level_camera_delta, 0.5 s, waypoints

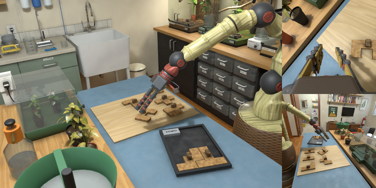R -31 609 1084, -63 77 -11, 26 35 90, 40. Base. Camera 1524, -3 44 90, 100 6 0

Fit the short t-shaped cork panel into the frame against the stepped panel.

R560505686538445497500 B500500500
